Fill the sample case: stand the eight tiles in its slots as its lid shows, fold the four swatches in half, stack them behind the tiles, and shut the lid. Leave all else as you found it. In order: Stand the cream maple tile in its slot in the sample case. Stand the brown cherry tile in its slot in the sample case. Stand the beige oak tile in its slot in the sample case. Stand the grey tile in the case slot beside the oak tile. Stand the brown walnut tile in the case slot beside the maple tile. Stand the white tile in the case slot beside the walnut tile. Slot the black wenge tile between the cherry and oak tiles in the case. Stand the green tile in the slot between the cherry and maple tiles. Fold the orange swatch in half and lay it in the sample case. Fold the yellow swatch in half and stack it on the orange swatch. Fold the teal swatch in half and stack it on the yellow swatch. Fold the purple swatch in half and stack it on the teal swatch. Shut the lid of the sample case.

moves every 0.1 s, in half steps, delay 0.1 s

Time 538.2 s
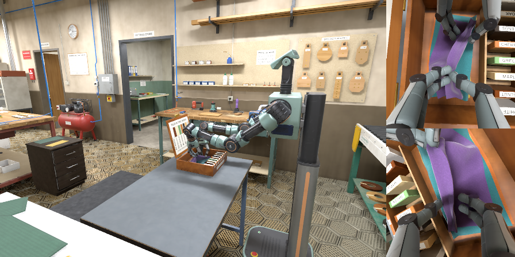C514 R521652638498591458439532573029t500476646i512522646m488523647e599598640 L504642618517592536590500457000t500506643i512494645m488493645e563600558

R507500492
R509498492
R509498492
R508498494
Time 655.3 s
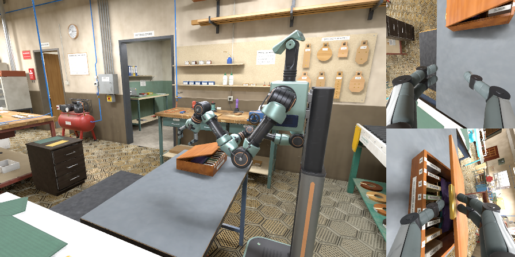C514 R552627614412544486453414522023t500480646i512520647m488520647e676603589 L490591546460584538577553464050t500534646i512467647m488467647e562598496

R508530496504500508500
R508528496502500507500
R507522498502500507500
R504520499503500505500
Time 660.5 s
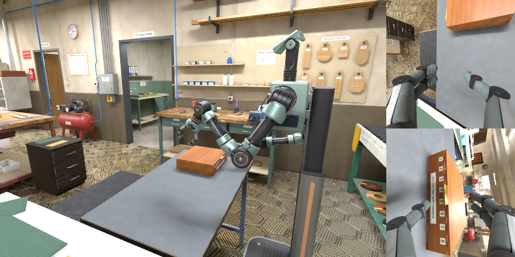C514 R570634613405530489469406515080t500451646i512548647m488548647e697594592 L490591546460584538577553464050t500534646i512467647m488467647e562598496

R525448521
R522446524
R521446526
R522444524
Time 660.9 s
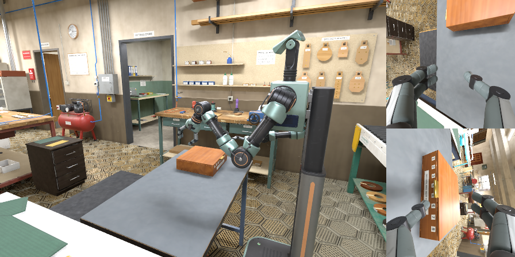C514 R575623618405530489469406515080t500451646i512548647m488548647e705587607 L490591546460584538577553464050t500534646i512467647m488467647e562598496

R521448521
R513466512
hold
R501496498
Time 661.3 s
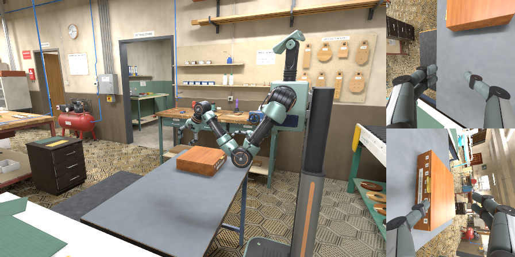C514 R578616621405530489469406515080t500451646i512548647m488548647e710579620 L490591546460584538577553464050t500534646i512467647m488467647e562598496

hold
hold
hold
hold
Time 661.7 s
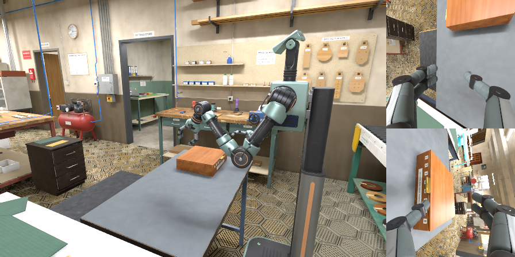C514 R577616621405530489469406515080t500451646i512548647m488548647e710579620 L490591546460584538577553464050t500534646i512467647m488467647e562598496

hold
hold
hold
hold
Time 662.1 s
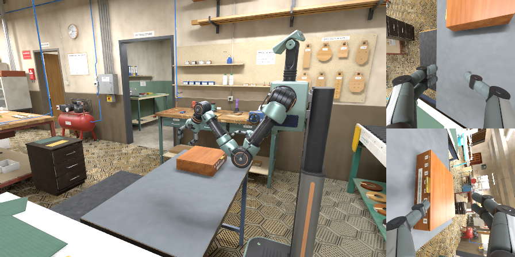C514 R577616621405530489469406515080t500451646i512548647m488548647e710579620 L490591546460584538577553464050t500534646i512467647m488467647e562598496

hold
hold
hold
hold
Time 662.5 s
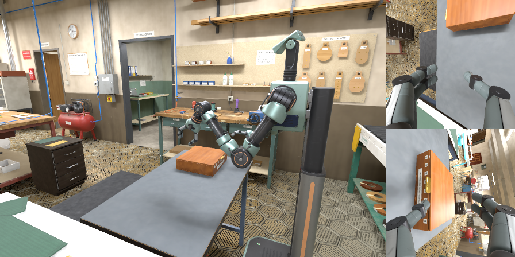C514 R577616621405530489469406515080t500451646i512548647m488548647e710579620 L490591546460584538577553464050t500534646i512467647m488467647e562598496

done
